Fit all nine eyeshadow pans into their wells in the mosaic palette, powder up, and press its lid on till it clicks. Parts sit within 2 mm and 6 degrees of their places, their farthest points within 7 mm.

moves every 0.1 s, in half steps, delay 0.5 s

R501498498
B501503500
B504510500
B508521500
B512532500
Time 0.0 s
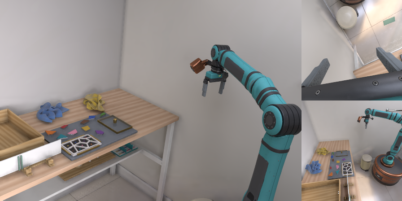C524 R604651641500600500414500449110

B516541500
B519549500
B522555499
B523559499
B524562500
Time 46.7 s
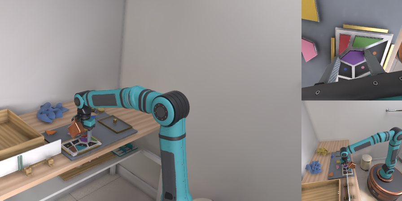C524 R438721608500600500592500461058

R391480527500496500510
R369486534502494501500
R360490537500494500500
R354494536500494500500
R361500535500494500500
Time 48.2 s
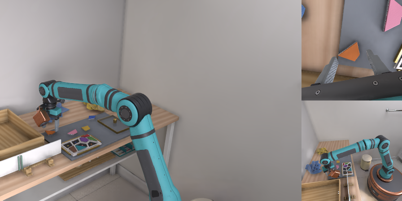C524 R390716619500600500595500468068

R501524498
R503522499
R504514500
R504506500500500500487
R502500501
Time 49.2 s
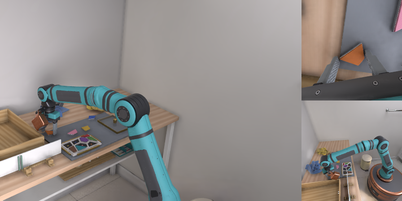C524 R389722620500600500595500468056

R510466497500510500500
R522468493500522500500
R545474487500546500500
R567478481500568500500
R584482476500588500500
R592482471499598502500
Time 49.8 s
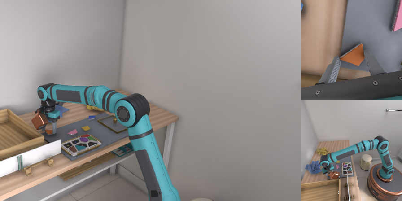C524 R389720620500600500595500468056

R597486471499604502500
R599486471500606500500
R601488472500608500500
R599490469500606500500
R599492469500606500500
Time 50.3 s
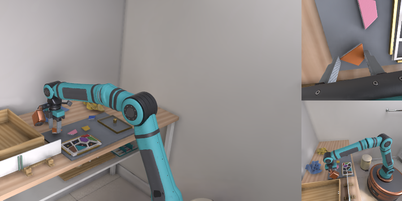C524 R399716617500600500575500434056

R599494469500606500500
R601498472500608500500
R601500470500608500500
R599500469500608500500
R599502471500606500500
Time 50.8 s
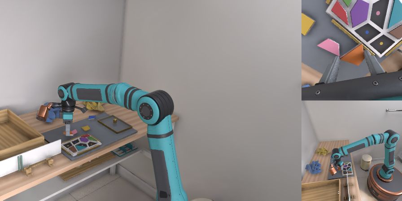C524 R418714611500600500511500401056

R592504473500596500500
R580508475500584500500
R561510480501566498500
R544512487501546498500
R524508492501526498500
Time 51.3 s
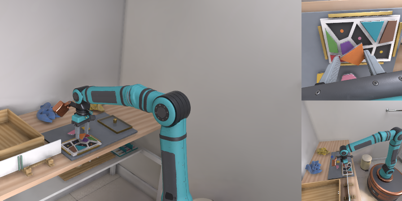C524 R438714606500600500441500419056

hold
hold
R503498499
hold
hold
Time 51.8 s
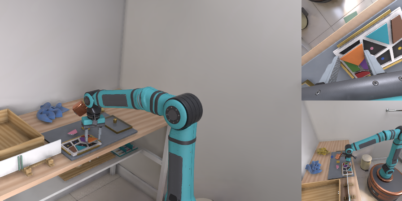C524 R451716602500600500410500457056

R502504501
R502512501
R502516501
R500514500
R500512500
R501510498
R503506499
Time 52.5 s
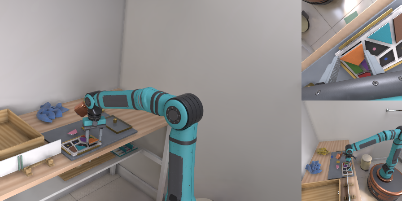C524 R452717602500600500408500460056

hold
hold
hold
R501498498499500502503
hold
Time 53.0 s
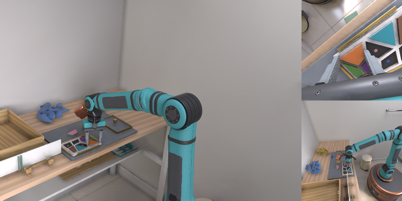C524 R452720602500600500408500460056

R503492499
R503480499
R500470506502498501500
R494466517
R483468539500496500500
R471474566500494500500
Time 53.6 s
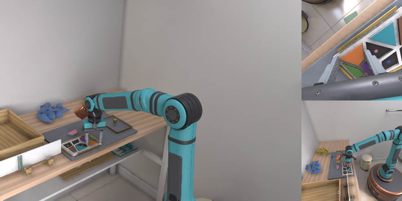C524 R452721602500600500408500460059

R459480591500490500495
R452484608500488500500
R450490616500488500500
R448496619500488500500
R450502616502488501500
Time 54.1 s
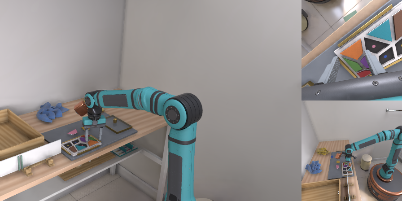C524 R451716604499600500409500459059

R453506606502490501500
R463512586502492501500
R473518565500494500500
R485518539
hold
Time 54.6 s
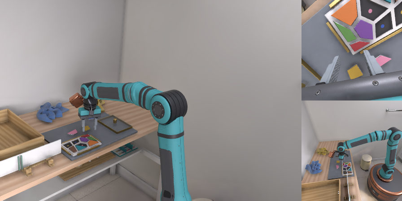C524 R441713625500600500412500453054

R497504507
hold
hold
hold
hold
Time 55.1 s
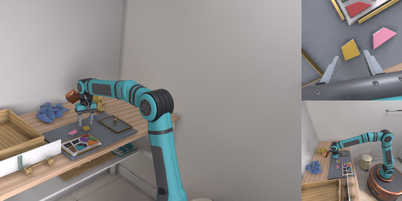C524 R433716641500600500415500448054

R503508499
R503520499
R503526499502502501500
R502522501
R503514499
R503506499500500500500
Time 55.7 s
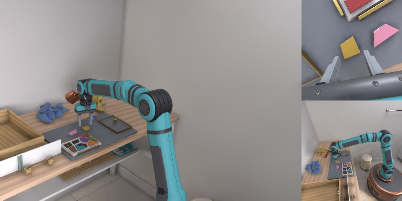C524 R433717642500600500415500448054

hold
hold
R503498499500500500487
hold
hold
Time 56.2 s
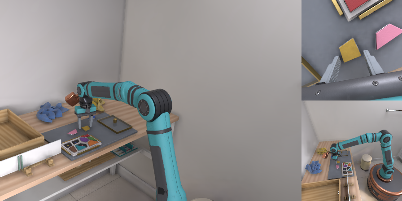C524 R433721642500600500414500448054

hold
R501490498
R501478498
R498468493
R495464479
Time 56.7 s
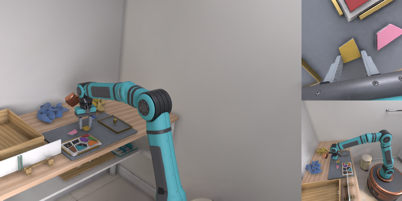C524 R433722642500600500415500448043

R487466455500498500500
R477470421500496500500
R468474394500494500500
R461480372500494500500
R458484362500494500500
R456492357500494500500
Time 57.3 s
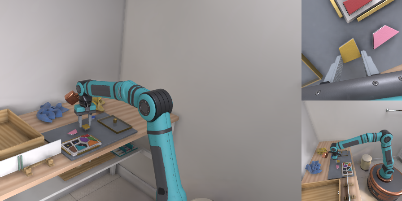C524 R432718641500600500415500448043

R458496362499494502500
R462502374
R471508397497496501500
R477516425
R488516453
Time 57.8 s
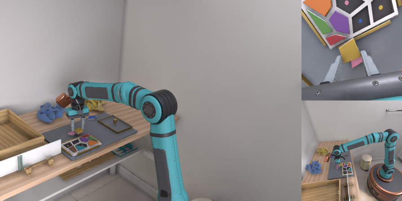C524 R425714619500600501417501445043

R495510474
hold
hold
hold
hold
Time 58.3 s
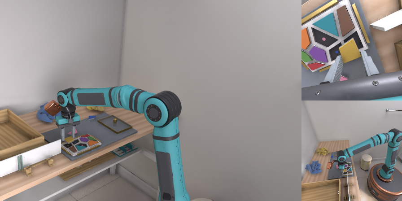C524 R419716597500600500418500442043

R503504499500498500500
R503512499
R501514498
R501514498500498500500
R503510499
R503508499
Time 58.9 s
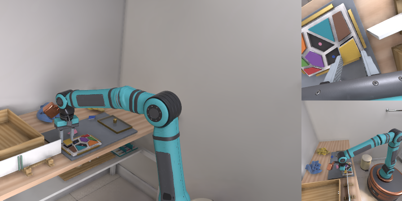C524 R418717595500600500418500442043

hold
hold
hold
hold
R502498501500500500504
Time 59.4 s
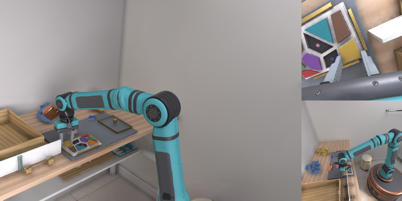C524 R418720595500600500419500441043

hold
R502492501
R503480499
R504472506502504501500
R506470517502512501500
R513474544500528500500
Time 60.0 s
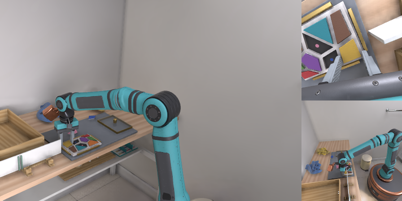C524 R418721595500600500419500441047

R522478577500548500500
R530482606500566500500
R533482626500580500500
R536486636500586500500
R537488640500588500500
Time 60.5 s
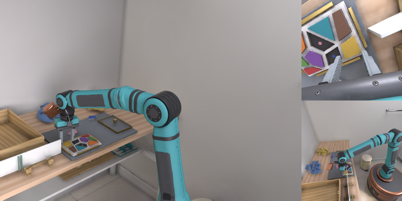C524 R418717596500600501417500444047

R538490641502588501500
R538494641502590501500
R538496641502590501500
R538500641500590500500
R538502643501588498500
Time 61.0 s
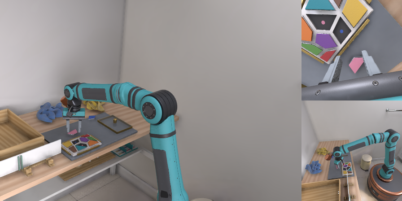C524 R424714618500600500401500489047

R538504643501588498500
R537506634501584498500
R535508622500578500500
R529510599502564501500
R522514572502546501500
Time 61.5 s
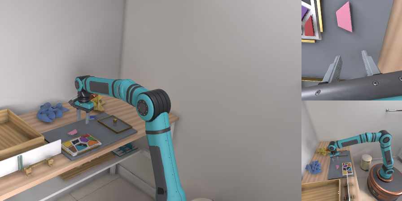C524 R430713646499600500413500549047

R513512545502528501500
R509508523500514500500
hold
hold
hold
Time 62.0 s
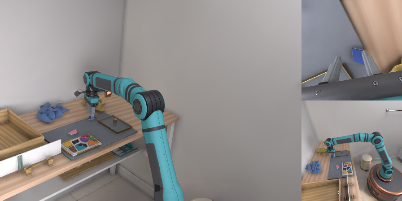C524 R436715671500600500450500587047

hold
hold
hold
R498496499
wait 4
R501508498
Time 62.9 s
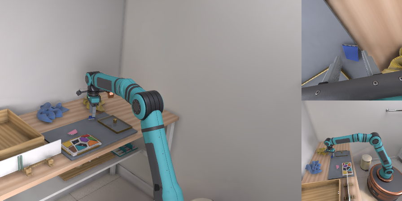C524 R438717676500600500458500591047

R501520496
R501526496
R501524498
hold
hold
R501500498
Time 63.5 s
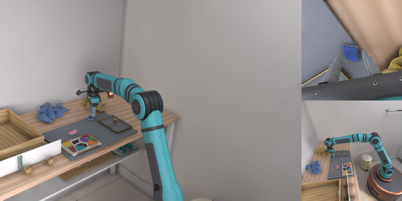C524 R437718676500600500458500591047

R501498498500500500486
hold
hold
hold
R503496499
